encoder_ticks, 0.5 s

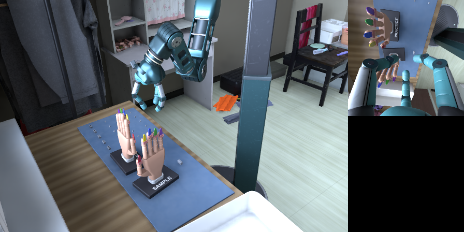R joints -76 26 116 -34 -112 -149, 235 388 256, 0 1 -100, -92 -39 -1, 40, tips 0 -28 153, 25 14 153, -25 14 153. Torso joints 755. Base. Camera -41 1267 783, 19 -82 -53, -98 -20 -4
1183,2349,3372,1666,777,357,40,0,-28,153,25,14,153,-25,14,153,755,0,0,2048

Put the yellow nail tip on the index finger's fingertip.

done
